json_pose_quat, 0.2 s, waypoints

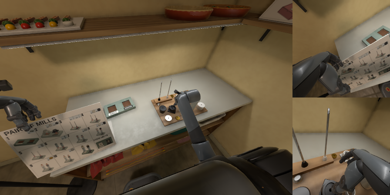R 550 -395 89, 20 27 -94, 70 -72 -5, 46, tips 17 4 124, 27 89 125, 6 44 75, -13 40 67. L 434 356 337, -34 -9 -94, -90 -26 35, 59, tips 17 -9 124, 27 -85 125, 6 -85 125, -16 -85 121. Base. Head -16 47. Camera 128 -22 677, 66 -19 -73, -28 -96 0
{"right": {"position": [0.550, -0.395, 0.089], "rotation": [0.087, -0.915, -0.366, -0.146], "gripper": 0.046, "thumb": [0.017, 0.004, 0.124], "index": [0.027, 0.089, 0.125], "middle": [0.006, 0.044, 0.075], "ring": [-0.013, 0.040, 0.067]}, "left": {"position": [0.434, 0.356, 0.337], "rotation": [0.138, 0.786, -0.592, -0.111], "gripper": 0.059, "thumb": [0.017, -0.009, 0.124], "index": [0.027, -0.085, 0.125], "middle": [0.006, -0.085, 0.125], "ring": [-0.016, -0.085, 0.121]}, "base": [0.000, 0.000, 0.000], "head": [-0.280, 0.820]}

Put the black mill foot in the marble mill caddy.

{"right": {"position": [0.530, -0.385, 0.087], "rotation": [0.097, -0.899, -0.401, -0.145], "thumb": [0.017, 0.003, 0.124], "middle": [0.006, 0.043, 0.075], "ring": [-0.013, 0.040, 0.066]}, "left": {"position": [0.433, 0.356, 0.338], "gripper": 0.060}}
